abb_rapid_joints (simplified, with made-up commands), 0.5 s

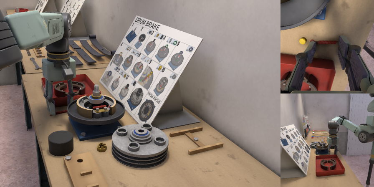R joints 50 110 -77 138 -67 83 148, 509 125 24, 0 0 -100, -86 -50 0, 46. Torso joints 568. Base. Camera 672 -670 410, 9 92 -39, 100 -7 7
MoveAbsJ [49.9,110.4,-77.2,137.5,-66.9,83.2,148.4], v10, fine, tool0;
g_MoveTo 46.3;
Set_torso [567.5];
Set_base [0.0,0.0,0.0];

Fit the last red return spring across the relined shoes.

MoveAbsJ [49.9,110.3,-77.6,137.7,-67.2,82.9,148.5], v10, fine, tool0;
g_MoveTo 35.3;
Set_base [-0.1,-0.1,0.0];
